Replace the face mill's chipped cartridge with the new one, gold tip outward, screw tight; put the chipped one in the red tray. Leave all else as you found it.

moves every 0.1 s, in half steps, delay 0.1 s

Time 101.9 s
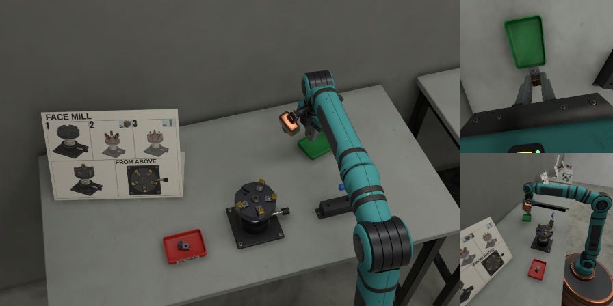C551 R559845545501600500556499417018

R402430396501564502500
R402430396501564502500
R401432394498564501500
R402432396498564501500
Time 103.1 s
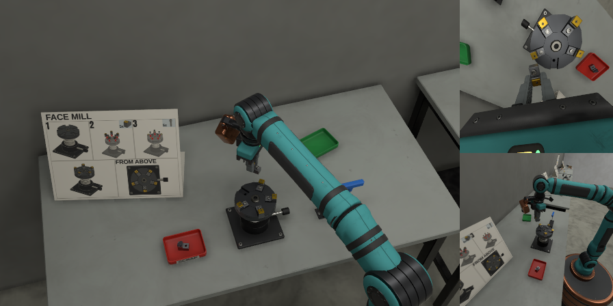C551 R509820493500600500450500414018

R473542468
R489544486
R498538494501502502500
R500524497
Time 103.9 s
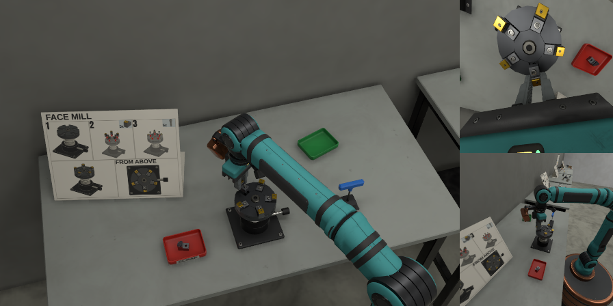C551 R502830487500600500437500422018

hold
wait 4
R502506496
R504514495
R504520495
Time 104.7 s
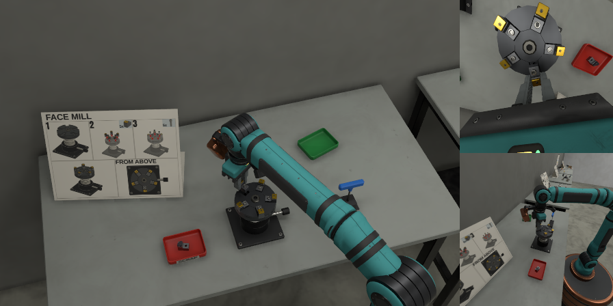C551 R502830487500600500437500422018

R503520498
R502518499
R502516499
R502510496
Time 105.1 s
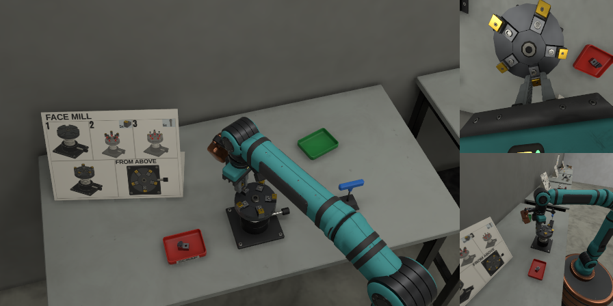C551 R502834486500600500437500422018

R505504496
hold
hold
hold
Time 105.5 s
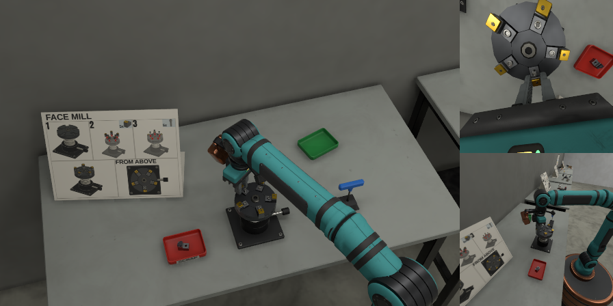C551 R503835486499600500437500422018

hold
hold
hold
R502500496500500500522
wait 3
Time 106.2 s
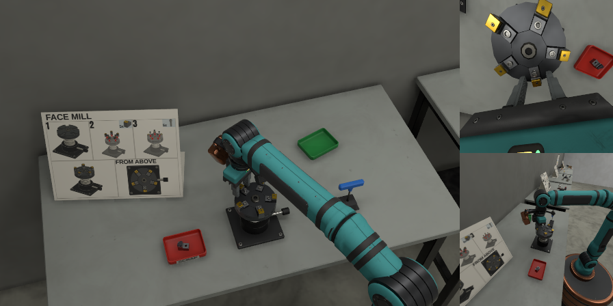C551 R503836486499600500437499422040

R502482499
R504456499500502500500
R526438501500518500500
R558438503500542500500
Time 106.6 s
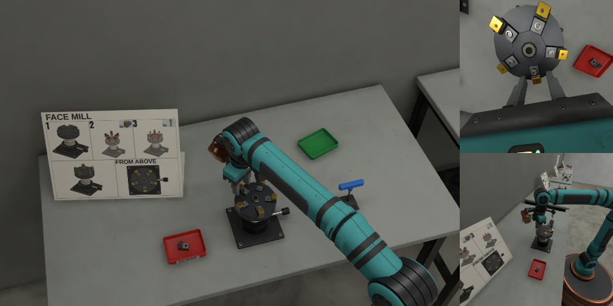C551 R503832486500600500437500423040

R600454506500572500500
R630476509502596499500
R651490510502612499500
R659498510500618497500
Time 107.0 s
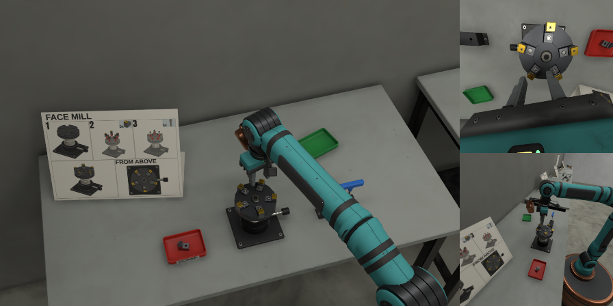C551 R519825488499600500411499455040

R663502511499620498500
R663506511500620497500
R663508511500620497500
R660510511500618497500
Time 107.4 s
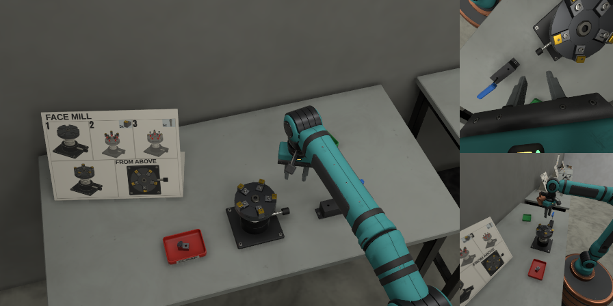C551 R549826490499600500405499532040

R657512511500616497500
R653512512500614497500
R641514510500606497500
R624518508500592497500
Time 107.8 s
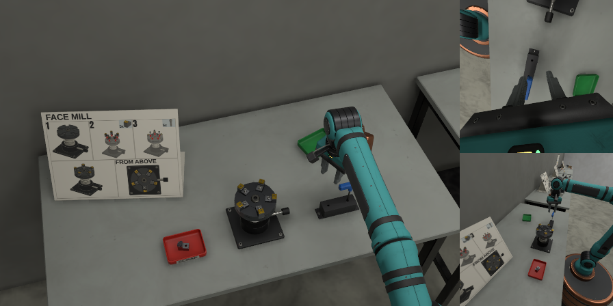C551 R575828492499600500445499584040

R593526507500568497500
R555532503500540497500
R526530501
R507520500
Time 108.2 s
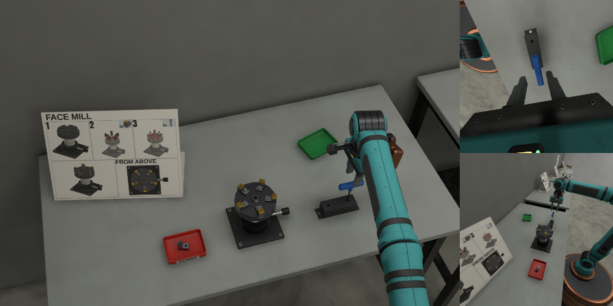C551 R587832493499600500473500596040

hold
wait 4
R499498498
R498498497
hold
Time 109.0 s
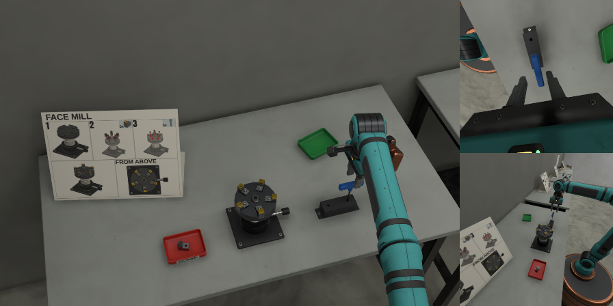C551 R587834493500600500474500596040

hold
hold
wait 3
R500518503497502500500
R499540506494502499500
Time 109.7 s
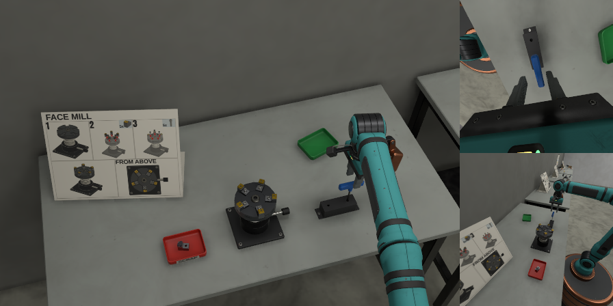C551 R587834493500600500474500596040

R499560506
R501568502494500499500
R500570497
R501568494
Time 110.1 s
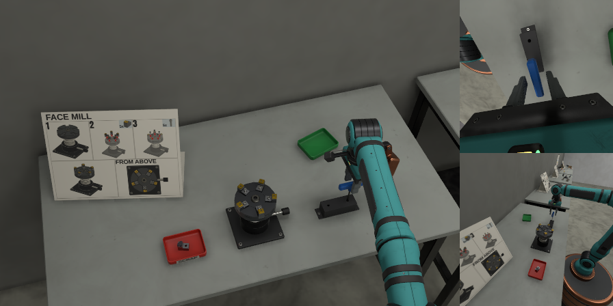C551 R587846494500600496474503597040

R499556496
R499538496
R500520497
hold
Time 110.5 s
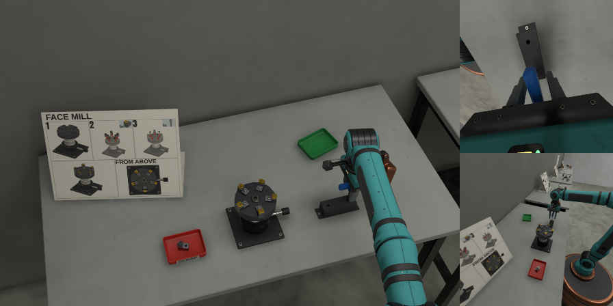C551 R587854493500600496474504597040

hold
R500498497500500500460
hold
hold
